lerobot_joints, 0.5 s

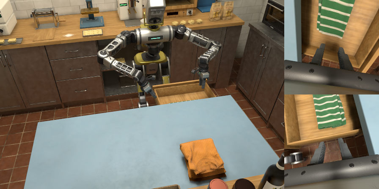R joints 84 45 -100 98 -77 47 -48, 473 -88 829, 10 55 -83, 99 0 12, 36. L joints 61 55 -60 103 -109 94 -47, 462 276 853, 12 0 -99, -99 -1 -12, 36. Torso joints 348. Base. Camera 1832 -397 1932, -78 12 -62, 18 98 -2
{"right_j1.pos": 83.7, "right_j2.pos": 44.7, "right_j3.pos": -100.3, "right_j4.pos": 97.8, "right_j5.pos": -77.2, "right_j6.pos": 46.5, "right_j7.pos": -47.5, "right_grip.pos": 32, "left_j1.pos": 61.1, "left_j2.pos": 55.1, "left_j3.pos": -60.3, "left_j4.pos": 103.4, "left_j5.pos": -109.1, "left_j6.pos": 93.9, "left_j7.pos": -47.2, "left_grip.pos": 33, "t1.pos": 348.2, "forward.pos": 0.0, "left.pos": 0.0, "turn_left.pos": 0.0}

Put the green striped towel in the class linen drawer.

{"right_j1.pos": 92.9, "right_j2.pos": 33.7, "right_j3.pos": -107.1, "right_j4.pos": 99.4, "right_j5.pos": -85.5, "right_j6.pos": 51.4, "right_j7.pos": -28.5, "right_grip.pos": 32, "left_j1.pos": 60.6, "left_j2.pos": 55.5, "left_j3.pos": -60.4, "left_j4.pos": 104.6, "left_j5.pos": -109.2, "left_j6.pos": 93.8, "left_j7.pos": -46.4, "left_grip.pos": 33, "t1.pos": 342.4, "forward.pos": 0.2, "left.pos": 0.0, "turn_left.pos": 0.0}
